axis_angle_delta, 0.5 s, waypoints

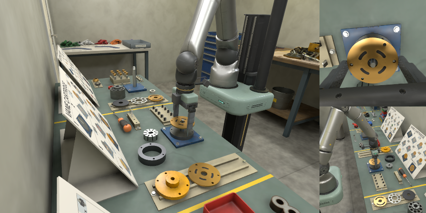R 429 217 73, 0 0 -100, 2 100 0, 95. Base. Camera 816 794 447, -40 -81 -42, -90 44 2

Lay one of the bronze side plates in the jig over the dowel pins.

position: 0.0 0.0 -1.0; rotation: -0.34 0.70 0.63 0.1; gripper: 8.5
